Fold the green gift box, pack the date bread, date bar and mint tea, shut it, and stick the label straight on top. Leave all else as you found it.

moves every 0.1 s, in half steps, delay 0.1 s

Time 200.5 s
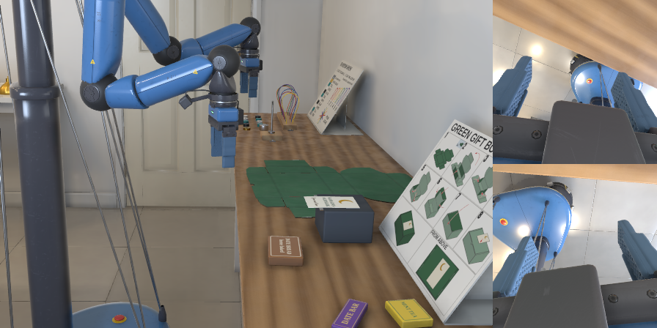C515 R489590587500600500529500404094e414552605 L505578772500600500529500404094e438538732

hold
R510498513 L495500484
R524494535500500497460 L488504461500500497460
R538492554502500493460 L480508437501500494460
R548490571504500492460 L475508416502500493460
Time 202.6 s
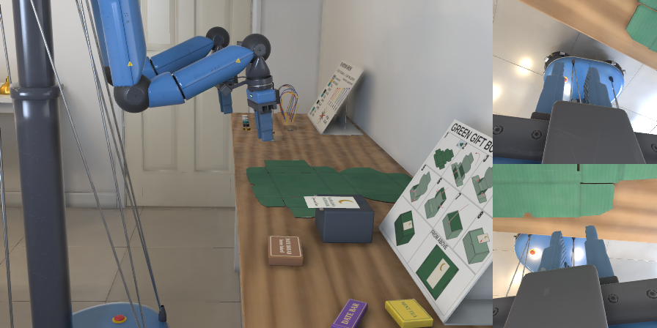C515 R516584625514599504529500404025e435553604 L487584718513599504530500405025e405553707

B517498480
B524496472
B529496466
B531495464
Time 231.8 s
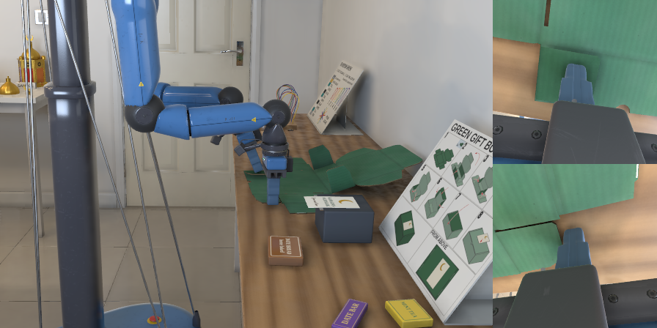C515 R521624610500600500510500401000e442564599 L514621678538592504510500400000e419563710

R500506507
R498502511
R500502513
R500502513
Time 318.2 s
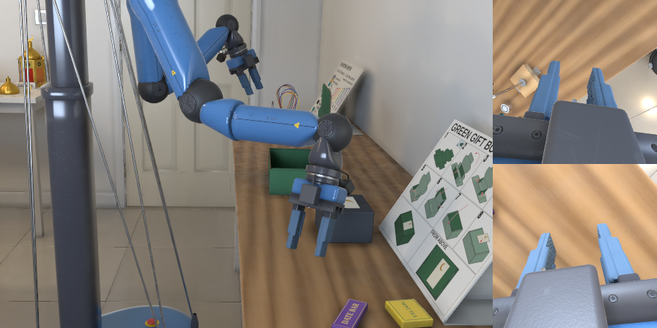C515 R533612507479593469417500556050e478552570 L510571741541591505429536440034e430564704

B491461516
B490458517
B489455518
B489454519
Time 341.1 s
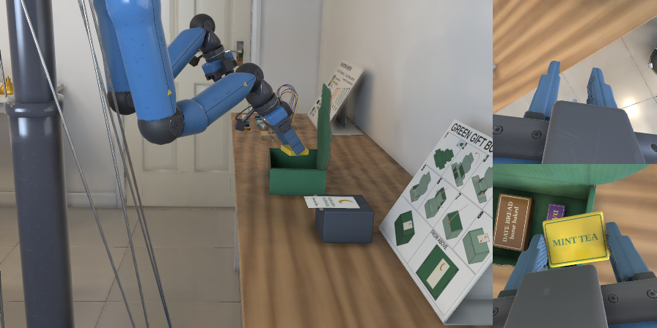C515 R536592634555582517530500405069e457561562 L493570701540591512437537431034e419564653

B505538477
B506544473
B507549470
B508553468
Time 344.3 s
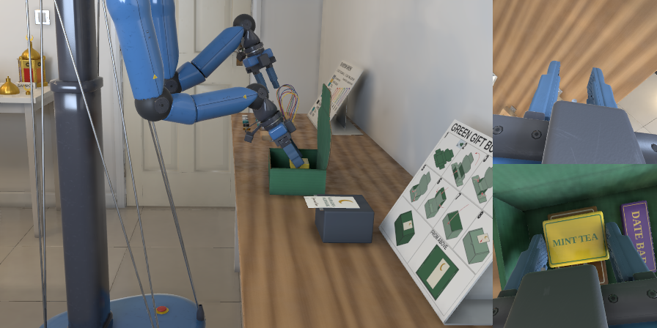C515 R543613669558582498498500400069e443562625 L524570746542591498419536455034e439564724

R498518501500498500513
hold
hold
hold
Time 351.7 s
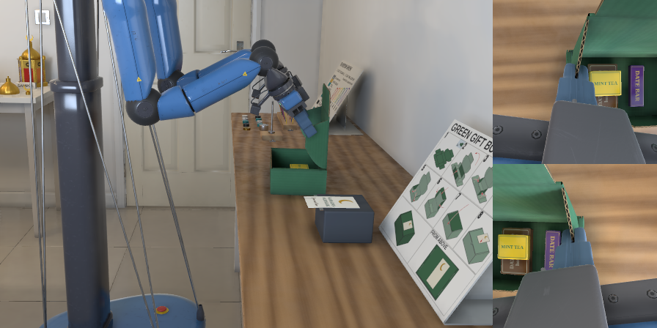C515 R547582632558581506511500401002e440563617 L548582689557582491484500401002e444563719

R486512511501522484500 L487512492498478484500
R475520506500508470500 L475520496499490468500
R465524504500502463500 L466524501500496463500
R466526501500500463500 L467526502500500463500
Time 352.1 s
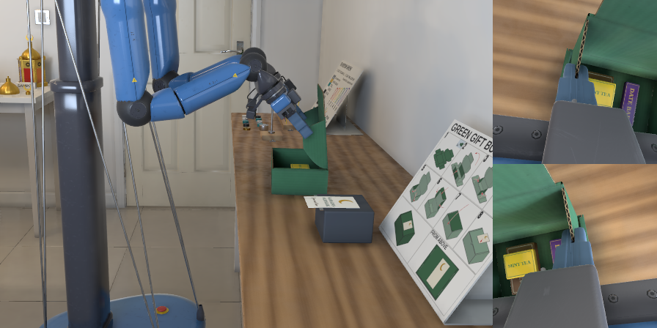C515 R544584635569573495492501400002e430564616 L545584687569573502503499400002e437564721

R472530499500498463500 L473528500500500463500
R476530498500500463500 L477528500501500462500
R479532498500502463500 L480528500500500463500
R480530500500500467500 L481528502499500466500
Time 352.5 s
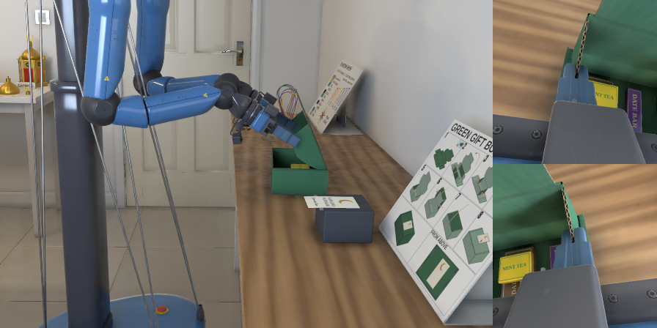C515 R538589635587548495493502400002e412562609 L539590687587549501503498400002e421562731

R483528500500500470500 L483526500500500470500
R486528501500500473500 L487524500500500473500
R487526500499500476500 L490522500500498473500
R491520502500500483500 L494516499500500480520
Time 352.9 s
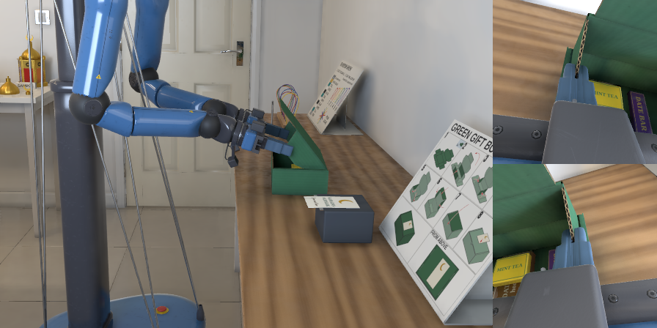C515 R534595635597525494493503400002e407561605 L535596687597526501502496400002e418561736

R496512501 L499506498
R498504501500498500500
R500504500501498502500
hold
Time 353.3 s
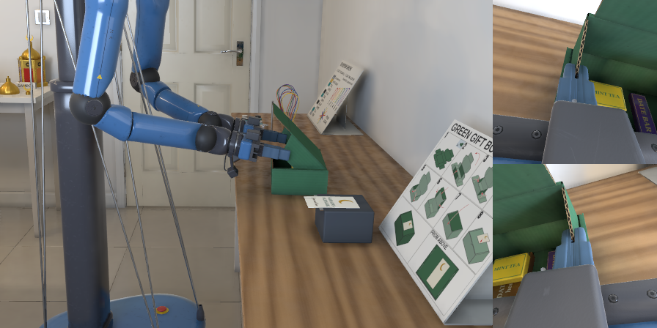C515 R533597635598517494494503400002e408561605 L534598687599517501501496400002e419561736

hold
hold
hold
L483496500
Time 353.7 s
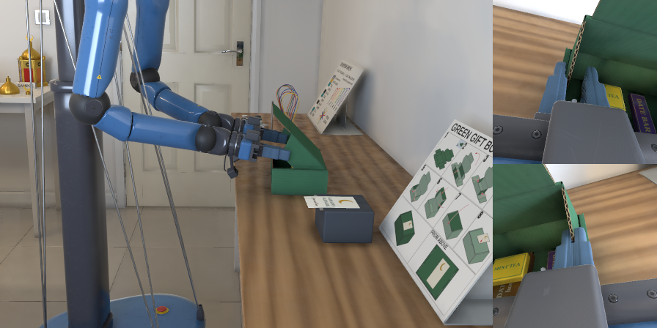C515 R533598635599516495494503400002e408561605 L534598687598517501501496400022e419561736

L453492500
L445484504509506506500
L460472507527518512500
L473464510538526517500
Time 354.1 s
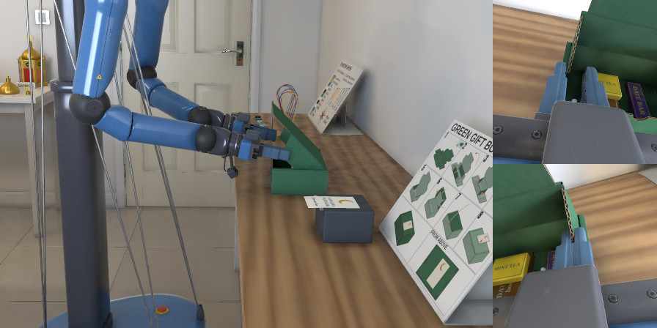C515 R533598635599516495494503400002e408561605 L525595687598521498498502400022e415560742

L474458509539528518500
L472456506536526518500
L473456500536526518500
L472456493539526518500
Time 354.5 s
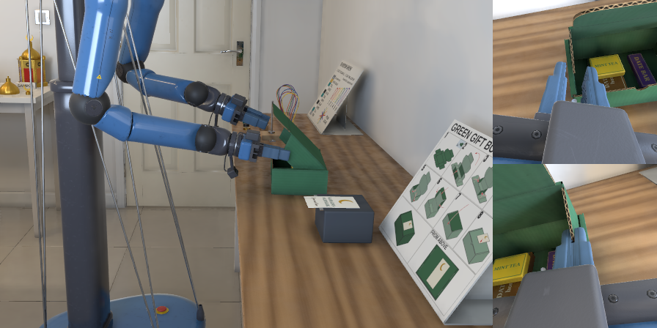C515 R533598635599516495494503400002e408561605 L519586689592536487476528407022e405555748

L473454488540528517500
L476456475543532520500
L481456462547534522500
L488460447548534524500
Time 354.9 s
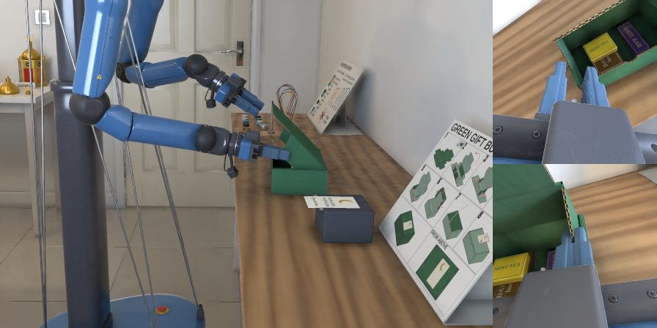C515 R533598635599516495494503400002e408561605 L513575685582555481451549428022e404555748

L498466437549534526500
L512476429549534526500
L525486424548534524500
L540496427547534522500
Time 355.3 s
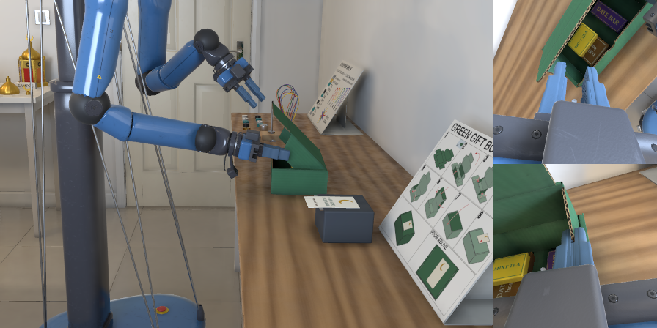C515 R533598635599516495494503400002e408561605 L513569671565575486426558465022e424562734

L548502437543530520500
L546506455533524518500
L537506472524516512500
L520504487512508506500
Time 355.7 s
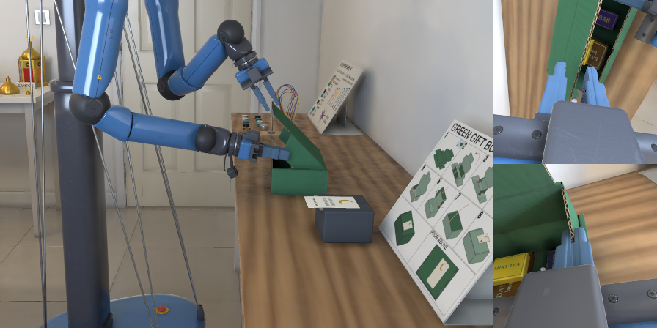C515 R533598635599516495495503400002e408561605 L523569658551586497414551498022e445562711

hold
L501500502
hold
L500502500
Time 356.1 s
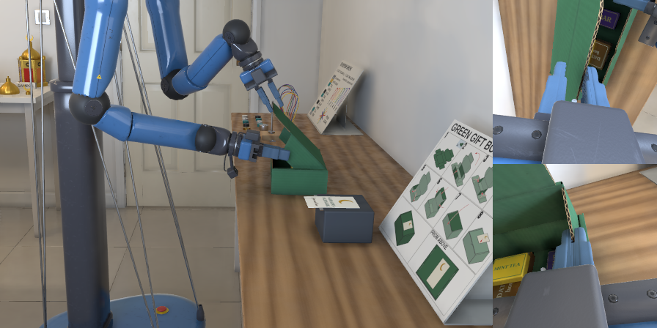C515 R533598635599516495494503400002e408561605 L524570657550587499413550502022e449561707

L493512500
L486522501
L483520500501500504500
L483516500502500509500
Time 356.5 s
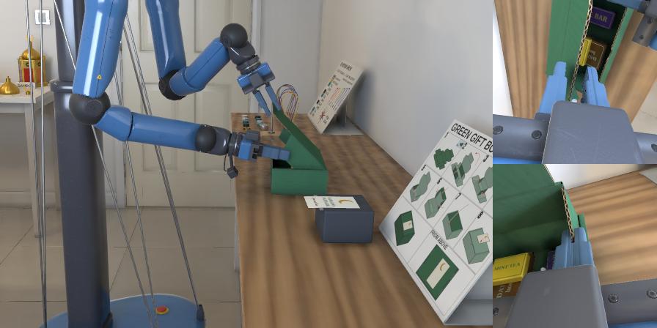C515 R533598635599516495494503400002e408561605 L522573658550587499413550502022e447562709

L484518499501500512500
L484524499500500513500
L487530500499500516500
L490536500500500517500
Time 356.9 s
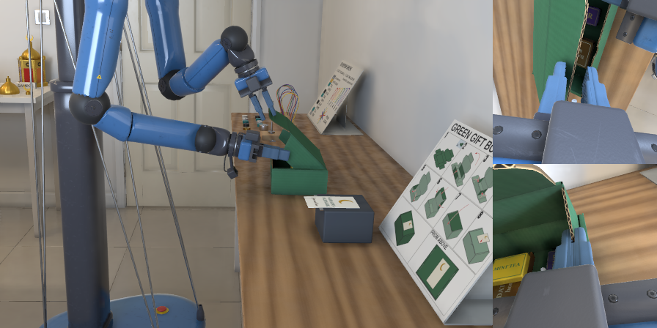C515 R533598635599516495494503400002e408561605 L519577658542591499409542502022e446562709

L496538501500500517500
L501538502500500517500
L506534501499500516500
L510528500501500514500
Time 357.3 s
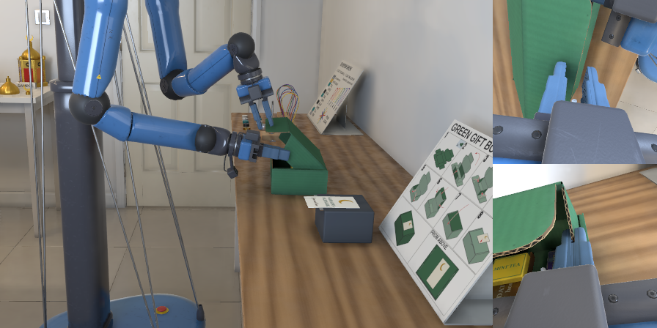C515 R533598635599516495494503400002e408561605 L518584658531595499405531502021e448562709

L513522500501500512500
L511516502500500510500
L508510501
hold
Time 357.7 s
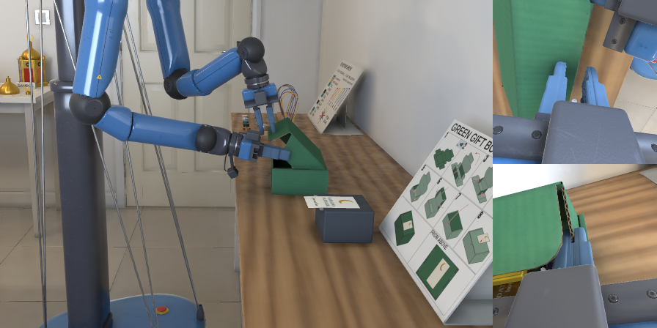C515 R533598635599516495494503400002e408561605 L519588658523597499403523502021e451561708

hold
hold
R500502500501500502522
hold
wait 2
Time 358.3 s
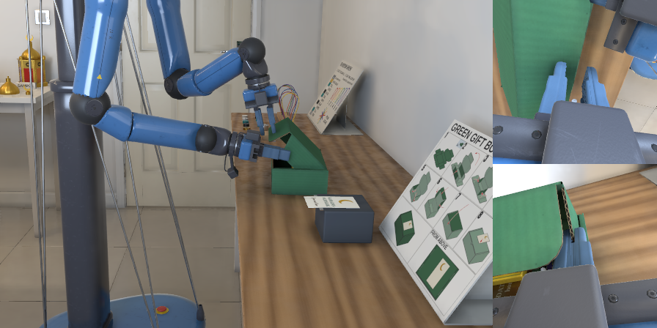C515 R533598635599516495494503400006e408561605 L519588658523597499403523502021e451561707

R500500500
R500500500501500502500
R482498499
R449496498
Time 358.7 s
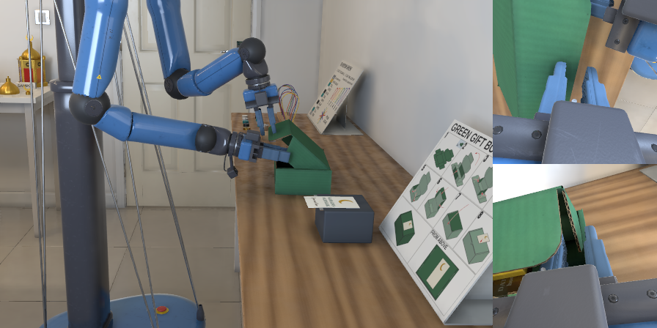C515 R533598635598517495494504400024e408561605 L519588658523597499403523502021e451561707

R437496480
R450494447
R477490442500500503500
R506486461500500507500
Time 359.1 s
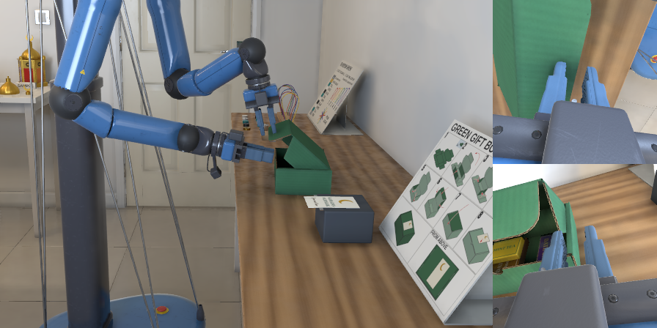C515 R521597628598518495494504400024e397557600 L519588658523597499403523502022e451561708

R523482478500500510500
R528480484500500510500
R528480484500500510500
R528480484500500510500
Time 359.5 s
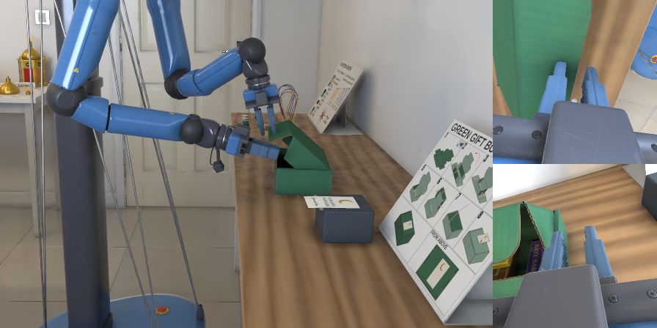C515 R525593622597525495494504400024e394556606 L519588658523597499403523502021e451561707

R529480486500500510500
R530480490500500513500
R532482493499498516500
R534482495499498516500
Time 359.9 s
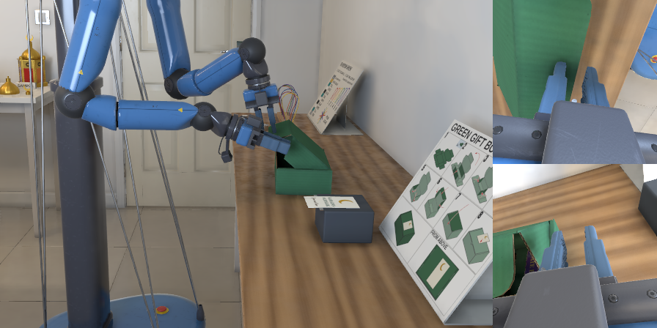C515 R532588619594533495494503400024e397558610 L519588658523597499403523502021e451561707

R532482493501500514500
R543480498501500522540
R567476510500498537540
R584478525500496550540 L502502499
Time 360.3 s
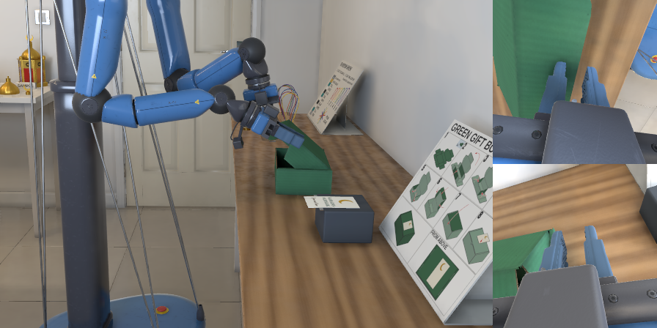C515 R541584619588548496494503400024e407561613 L519588658523597499403523502022e451561707

R585496544502496559540
R577516560502498563540
R563536568501498564540
R549548568500498563539
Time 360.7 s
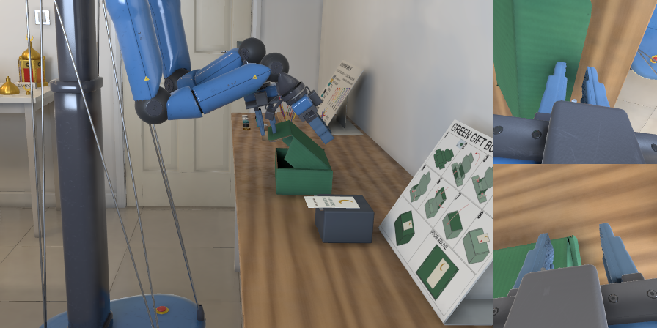C515 R559584629559581499496502400062e445562617 L520588658523597499403523502021e451561707

R532552563500498557500
R521554554500498550500
R514556549500498547500
R508550544501498542500
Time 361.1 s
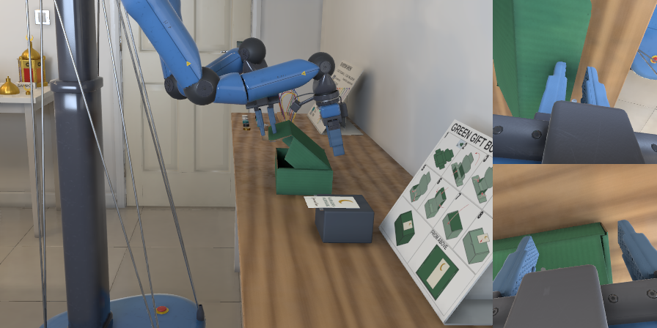C515 R566597643520598499497500400094e474551625 L520588658523597499403523502022e451561707

R502540536501498534500
R500522520
R499506506501500504500
R497502500
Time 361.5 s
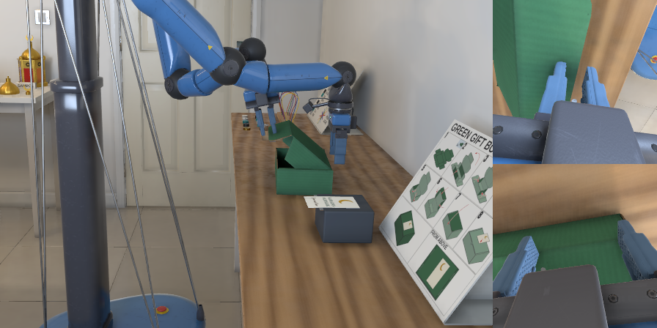C515 R567603649500600500498500400094e490538630 L520588658523597499403523502021e451561707

hold
hold
R502502499
R511504502506500501500
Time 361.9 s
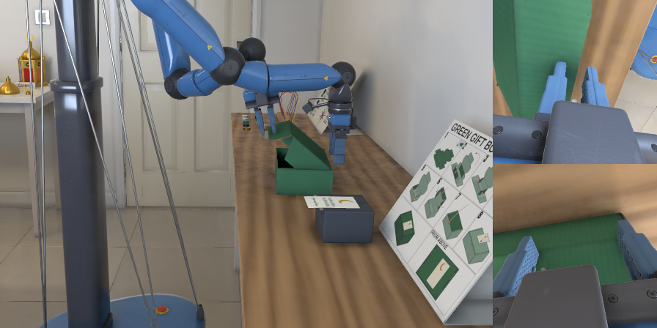C515 R567603649500600500498500400094e490538630 L520588658523597499403523502021e451561707

R518506501513498500500
R512518499514498499500
R496532498514500499500
R489530498510500500500
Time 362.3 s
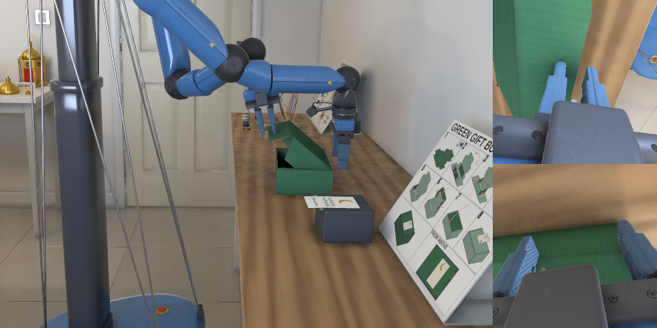C515 R569607649500600509499509400094e492536629 L520588658523597499403523502021e451561707

R487522500
R490510500 L508498501500500503500
R493502500 L514498502501498504500
L513512500502498509500
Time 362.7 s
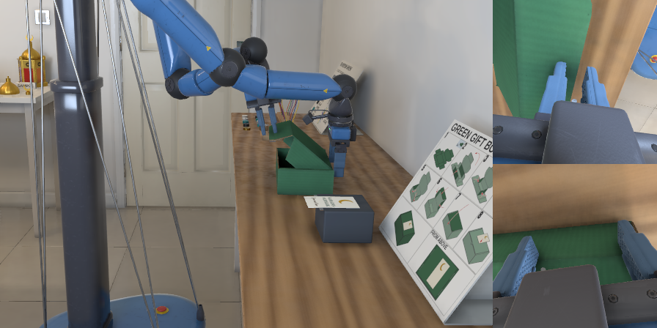C515 R567611649500599512499512401094e490539627 L521587658522598499402522502021e452561707

L511526502501500512500
L514530502
L517530502
L521526502
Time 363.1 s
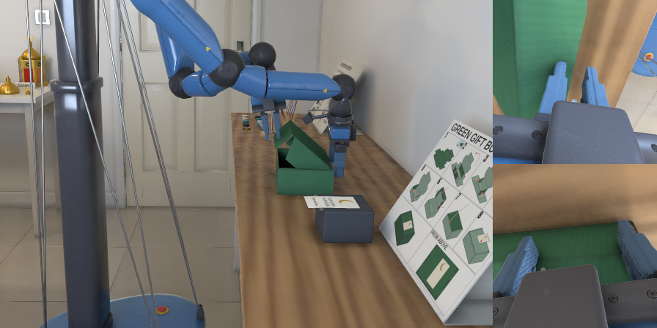C515 R567610649501599512498512401094e489539627 L523592658516599500401516502021e455560706

L521520502
L514514502
L507512502
L500520503
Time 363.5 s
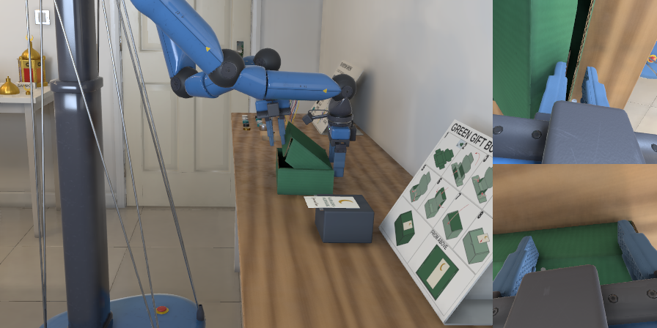C515 R567610649501599512498512401094e489539627 L526596658516599500401516502021e456559705

L494530502
L491532502
L491532502
L492530503
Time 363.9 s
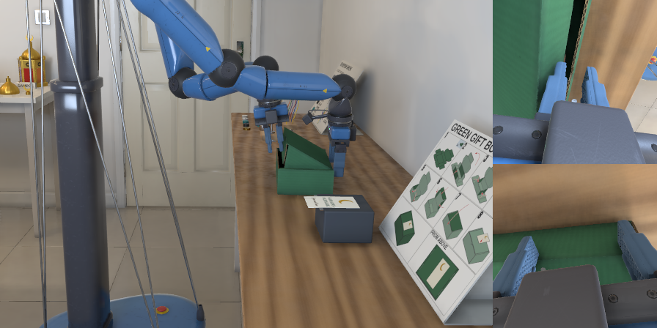C515 R567610649501599512498512401094e489539627 L525601658516599500401516502021e454560706

L494524502
hold
hold
L501502502
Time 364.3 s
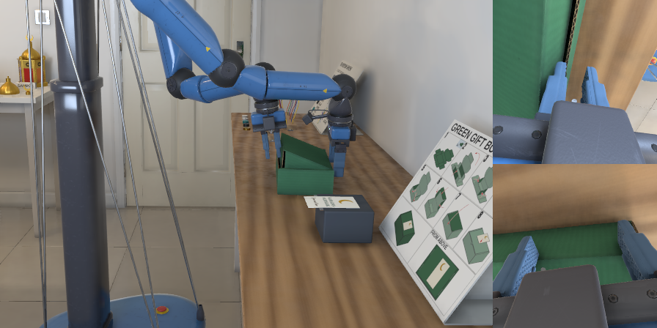C515 R567610649501599512498512401094e489539627 L523605658516599500401516502021e453561708

hold
R500500500 L498502501500500500479
R507492500 L491492502
R514478499 L481482502
R517454492 L487466502501500502500
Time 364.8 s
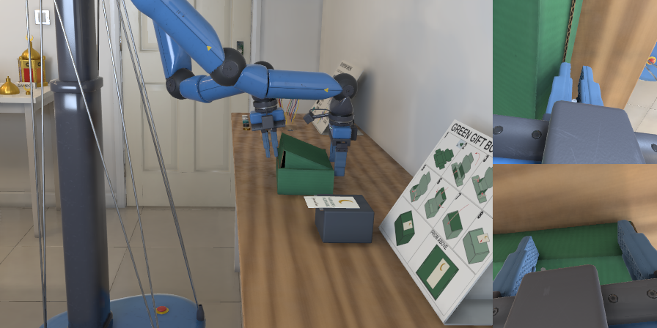C515 R568610649500599512498512401094e490538627 L522604658516599500401516502012e452561708

R513440480 L501454504500500503500
R490452457503502498500 L519450506500500503500
R466474435508508497500 L534456509501500504500
R453486420520520490500 L549468508501500504500
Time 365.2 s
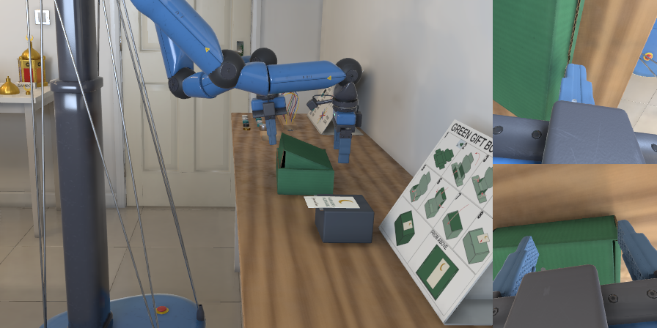C515 R568599642502599514497514401094e490539624 L524594659514599499401514502000e454560707

R449490416533532480460 L557482510501502504500
R444496415539538478460 L552500509
R442500416539540478460 L540514507500500503500
R442500416538540477500 L521522504
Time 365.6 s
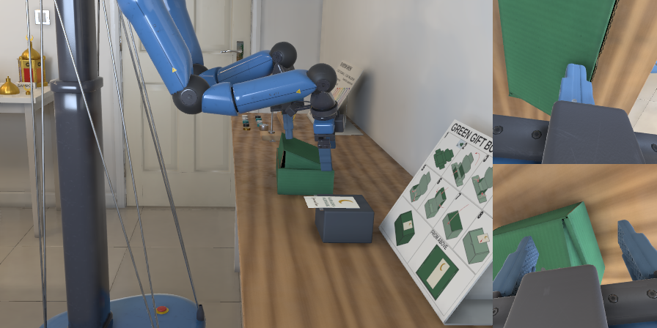C515 R557597624521592534478539410094e469554612 L535592661511599500401511503000e464557703

R444502415539538476460 L507526502
R444504412540538477460 L496532501
R446504411539538478467 L493534500
R449504408536538478500 L493536500
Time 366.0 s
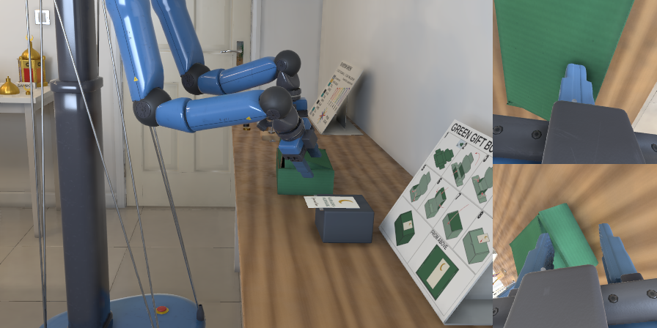C515 R546597607545575548465564431054e446562608 L537597661510599499401510502000e465556703

R452502406536538478500 L496532501
R455502404537536480500 L497526500
R458504401536534481500 L497520500
R463504400533534480500 L497516500
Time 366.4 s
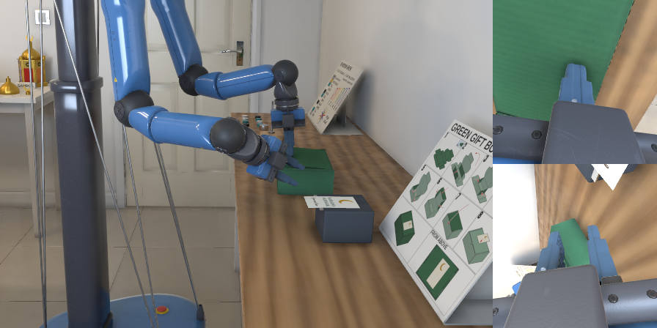C515 R534597586570551550463586464030e434563610 L535604661511599499401511502000e463557704

R468504407530532483500 L497512500
R475502424525526486500 L497510500
R482502443519518488500
R493502470509510496500 L498498501
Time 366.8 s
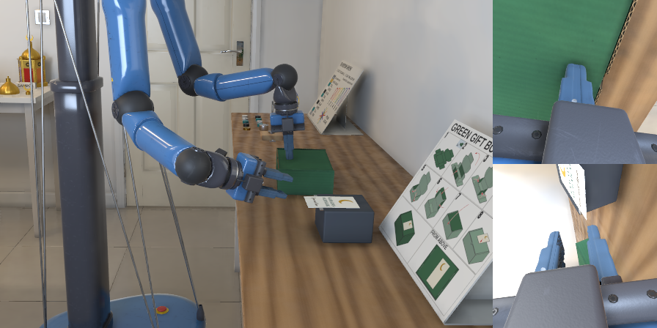C515 R526598565587528540471596495030e433563607 L535607661511599500401511502000e462558705

R498502491 L500486500
R501500502500500500500 L503466500
L508452507
L520456540
